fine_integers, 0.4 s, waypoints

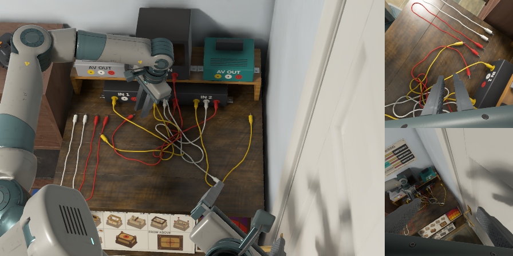R 304 -222 677, 66 30 -69, 5 -93 -36, 128. L 589 372 144, -22 18 -96, 20 97 14, 20. Base. Camera -41 -419 1527, 41 38 -83, 66 -75 -1
30450,-22202,67669,-25959,1216,-9981,12800,58885,37182,14442,-2674,-28778,-2391,2008,0,0,0

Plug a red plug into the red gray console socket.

30441,-22177,67665,-25961,1218,-9988,12800,58825,38039,13105,-8472,-27870,-2896,2008,-4,4,2
